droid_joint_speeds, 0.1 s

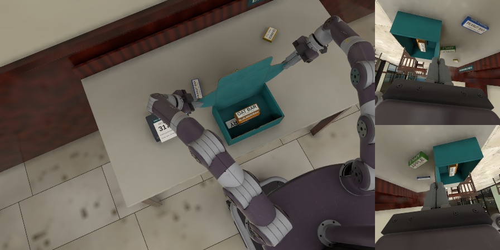R joints 19 52 11 57 -137 -80 57, 572 -202 981, 2 70 -71, -100 2 0, 6. L joints 17 60 -1 61 -137 -81 56, 579 194 976, 0 -71 -71, 100 -1 1, 6. Torso joints 683. Base. Camera 148 374 2119, 30 -8 -95, -42 -91 -6

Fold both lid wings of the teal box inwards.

[0.00, 0.00, 0.00, 0.00, 0.00, 0.02, 0.05, 0.96, 0.00, -0.01, 0.00, 0.01, 0.00, 0.00, 0.00, 1.00, 0.000, 0.000, 0.000, 0.00]
